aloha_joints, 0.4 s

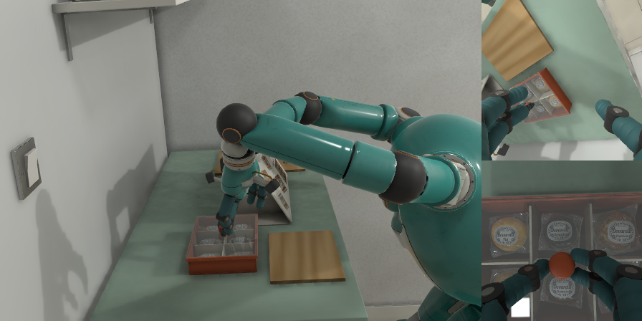R joints 140 15 -93 58 -81 77 -24, 589 152 69, 33 3 -94, 9 -100 0, 20, tips 0 -20 146, 12 17 147, -12 17 145. L joints 138 96 -89 70 -52 104 70, 511 418 214, 6 -43 -90, 54 77 -33, 72, tips 0 45 145, 12 -44 147, -12 -44 147. Torso joints 360. Base. Camera 379 1506 671, 11 -95 -30, -99 -10 -6
[2.402, 1.676, -1.553, 1.215, -0.902, 1.808, 1.218, 0.57, 0.000, 0.045, 0.145, 0.012, -0.044, 0.147, -0.012, -0.044, 0.147, 2.442, 0.269, -1.619, 1.005, -1.420, 1.339, -0.413, 0.16, 0.000, -0.020, 0.146, 0.012, 0.017, 0.147, -0.012, 0.017, 0.145, 0.360, 0.000, 0.000, 0.000]

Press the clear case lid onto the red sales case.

[2.402, 1.676, -1.553, 1.215, -0.902, 1.808, 1.218, 0.58, 0.000, 0.046, 0.145, 0.012, -0.044, 0.147, -0.012, -0.044, 0.147, 2.480, 0.279, -1.600, 1.000, -1.402, 1.377, -0.424, 0.45, 0.000, -0.043, 0.144, 0.012, 0.043, 0.146, -0.012, 0.038, 0.147, 0.360, 0.000, 0.000, 0.000]
